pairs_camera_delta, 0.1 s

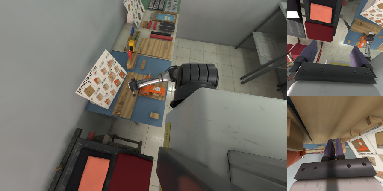R -95 -123 918, -11 -28 95, -98 18 -7, 8. L -310 182 132, 0 36 93, 17 -92 36, 94. Base. Head -80 69. Camera 1710, 0 -36 -93

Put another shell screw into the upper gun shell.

R: position x=+14 y=-13 z=-37 rotation rx=-4.0 ry=-0.1 rz=+1.1 grip=-3 | L: position x=+0 y=+0 z=+0 | base forward=+0 left=+0 turn_left=+0.0 | head pan=+0.1 tilt=+0.0
